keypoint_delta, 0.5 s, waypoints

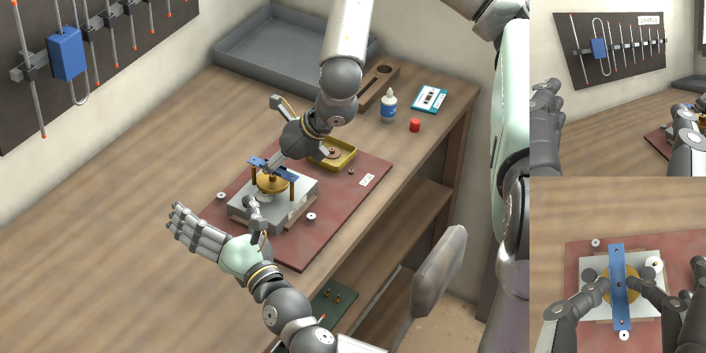R 5 1128 1345, -48 82 30, 56 3 83, 18, tips 0 -18 145, 23 88 140, 0 17 146, -23 83 142. L -98 1025 1099, -51 -14 85, 81 24 53, 126, tips 0 76 145, 23 -74 147, 0 -74 147, -23 -74 147. Base. Camera 1249, -1 65 76, 100 1 0

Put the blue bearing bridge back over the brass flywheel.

R500512500509501513491500487t500505498i500497501m500493498r500500500 L500500500 B500500500
